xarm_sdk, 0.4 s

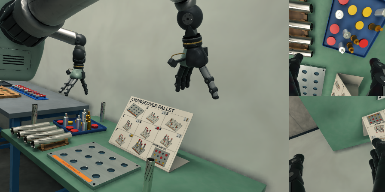R 562 -425 426, 35 0 -94, 1 100 0, 126, tips 0 -75 145, 23 74 147, 0 74 147, -23 74 147. L 441 416 241, -1 -4 -100, 92 38 -2, 126, tips 0 76 145, 23 -102 130, 0 -74 147, -23 -102 130. Base. Camera -30 -970 524, 56 81 -18, 83 -55 12
right.set_servo_cartesian([562.4, -424.5, 426.1, 179.8, 20.4, 179.6])
right.set_gripper_position(850)
right.move_thumb(0.0, -75.3, 145.1)
right.move_index(23.0, 73.7, 146.7)
right.move_middle(0.0, 73.7, 146.7)
right.move_ring(-23.0, 73.7, 146.7)
left.set_servo_cartesian([441.3, 415.7, 241.4, -178.8, 1.8, 112.3])
left.set_gripper_position(850)
left.move_thumb(0.0, 75.5, 145.0)
left.move_index(23.0, -101.6, 130.1)
left.move_middle(0.0, -74.1, 146.5)
left.move_ring(-23.0, -101.7, 130.1)
base.move(0.0, 0.0, 0.0)

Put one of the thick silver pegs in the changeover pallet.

right.set_servo_cartesian([562.7, -424.5, 425.7, 179.7, 20.4, 179.6])
right.move_index(23.0, 73.6, 146.8)
right.move_middle(0.0, 73.6, 146.8)
left.set_servo_cartesian([446.1, 426.0, 242.8, -180.1, -0.6, 114.7])
left.move_thumb(0.0, 75.7, 144.9)
left.move_index(23.0, -102.8, 129.3)
left.move_ring(-23.0, -102.8, 129.3)
base.move(0.1, 0.1, 0.0)
